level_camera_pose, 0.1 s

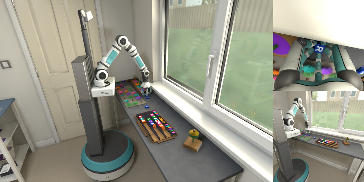R 64 758 1533, 0 100 0, -36 0 -93, 31, tips 0 -23 147, 22 -7 148, 14 19 147, -14 19 147, -22 -7 148. Base. Camera 776, -2 42 91, 100 6 0
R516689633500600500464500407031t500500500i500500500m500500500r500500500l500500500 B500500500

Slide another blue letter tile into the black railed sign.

R516687633500600500464500407014t500504497i491503494m494491494r505493494l509503494
